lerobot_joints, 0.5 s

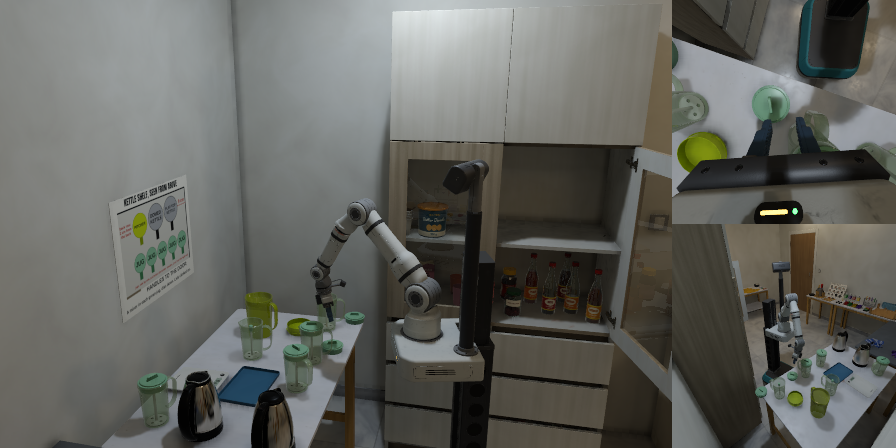R joints 39 40 110 -11 39 -38, 414 -317 184, -18 -1 -98, -14 99 2, 34. Torso joints 600. Base. Camera 434 1971 1255, -2 -96 -27, -100 2 -1
{"j1.pos": 38.6, "j2.pos": 39.8, "j3.pos": 109.8, "j4.pos": -11.1, "j5.pos": 38.8, "j6.pos": -37.8, "grip.pos": 31, "t1.pos": 599.7, "forward.pos": 0.0, "left.pos": 0.0, "turn_left.pos": 0.0}

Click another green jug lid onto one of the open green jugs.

{"j1.pos": 40.8, "j2.pos": 50.8, "j3.pos": 106.5, "j4.pos": -18.5, "j5.pos": 31.3, "j6.pos": -36.1, "grip.pos": 31, "t1.pos": 599.9, "forward.pos": -0.1, "left.pos": 0.0, "turn_left.pos": 0.0}
